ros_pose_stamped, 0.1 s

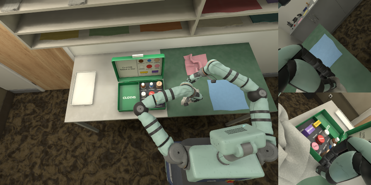R 570 37 230, -1 0 -100, -1 100 0, 0, tips 14 38 102, 16 50 104, 5 46 104. L 431 37 231, 0 -1 -100, -1 100 -1, 0, tips 11 -26 104, 18 -37 104, 2 -39 106. Base. Camera 94 363 1209, 40 5 -92, -3 -100 -7
right_pose: {position: {x: 0.5698, y: 0.0375, z: 0.2300}, orientation: {x: 0.005, y: -1.000, z: 0.002, w: 0.003}}
right_gripper: {position: 0.0000}
right_thumb: {thumb_x: 0.0139, thumb_y: 0.0381, thumb_z: 0.1017}
right_index: {index_x: 0.0159, index_y: 0.0497, index_z: 0.1037}
right_middle: {middle_x: 0.0047, middle_y: 0.0464, middle_z: 0.1044}
left_pose: {position: {x: 0.4307, y: 0.0368, z: 0.2311}, orientation: {x: -0.003, y: 1.000, z: -0.003, w: 0.002}}
left_gripper: {position: 0.0000}
left_thumb: {thumb_x: 0.0114, thumb_y: -0.0262, thumb_z: 0.1042}
left_index: {index_x: 0.0176, index_y: -0.0368, index_z: 0.1036}
left_middle: {middle_x: 0.0025, middle_y: -0.0386, middle_z: 0.1057}
base: {forward: 0.0000, left: 0.0000, turn_left: 0.000}

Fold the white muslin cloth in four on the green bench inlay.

right_pose: {position: {x: 0.5805, y: 0.0597, z: 0.2474}, orientation: {x: 0.003, y: -1.000, z: 0.002, w: 0.001}}
right_thumb: {thumb_x: 0.0161, thumb_y: 0.0579, thumb_z: 0.0907}
right_index: {index_x: 0.0165, index_y: 0.0366, index_z: 0.0985}
right_middle: {middle_x: 0.0044, middle_y: 0.0384, middle_z: 0.1003}
left_pose: {position: {x: 0.4373, y: 0.0581, z: 0.2476}, orientation: {x: -0.003, y: 1.000, z: -0.002, w: -0.001}}
left_gripper: {position: 0.0005}
left_thumb: {thumb_x: 0.0161, thumb_y: -0.0562, thumb_z: 0.0910}
left_index: {index_x: 0.0148, index_y: -0.0199, index_z: 0.0940}
left_middle: {middle_x: 0.0051, middle_y: -0.0281, middle_z: 0.0994}
